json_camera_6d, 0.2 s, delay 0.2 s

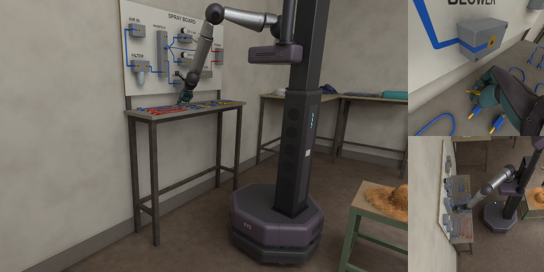R -164 -213 1576, -53 79 31, 19 -25 95, 2, tips 15 35 124, 16 59 126, 7 44 67, -10 41 59, -22 41 54. Base. Camera 996, 2 -97 -25
{"arm": {"position": [-0.164, -0.213, 1.576], "rotation": [-0.824, -0.566, 0.019, 0.192, -0.248, 0.949], "gripper": 0.002, "thumb": [0.015, 0.035, 0.124], "index": [0.016, 0.059, 0.126], "middle": [0.007, 0.044, 0.067], "ring": [-0.010, 0.041, 0.059], "little": [-0.022, 0.041, 0.054]}, "base": [0.000, 0.000, 0.000]}

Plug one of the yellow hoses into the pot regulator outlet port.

{"arm": {"position": [-0.194, -0.206, 1.564], "rotation": [-0.816, -0.574, -0.068, 0.095, -0.249, 0.964], "gripper": 0.000, "thumb": [0.016, 0.039, 0.123], "index": [0.016, 0.054, 0.124], "middle": [0.007, 0.044, 0.067], "ring": [-0.010, 0.041, 0.059], "little": [-0.021, 0.041, 0.053]}, "base": [0.000, 0.000, 0.000]}
